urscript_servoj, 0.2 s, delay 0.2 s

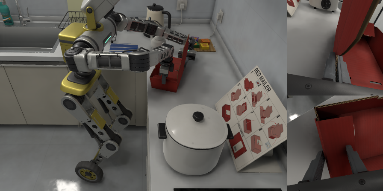R joints 100 5 -109 87 -76 64 -103, 412 74 70, -1 17 -99, -1 99 17, 45. L joints 58 47 -69 43 -31 93 -108, 499 278 54, -3 -96 -28, -100 3 1, 2. Torso joints 355. Base. Camera 573 -1060 896, -18 74 -64, 97 26 2
servoj([1.7484, 0.0836, -1.8971, 1.5236, -1.3211, 1.1096, -1.7927]) # right
rq_move(150) # right
servoj([1.0144, 0.8219, -1.1957, 0.7447, -0.5327, 1.6244, -1.8927]) # left
rq_move(249) # left
set_torso([0.355])
set_base([0.000, 0.000, 0.0000])

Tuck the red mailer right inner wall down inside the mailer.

servoj([1.7123, -0.0268, -1.9803, 1.4152, -1.3340, 1.1790, -1.7901]) # right
rq_move(151) # right
servoj([1.0072, 0.7943, -1.1997, 0.7029, -0.5347, 1.6368, -1.9066]) # left
rq_move(255) # left
set_torso([0.356])
set_base([0.000, 0.000, 0.0005])
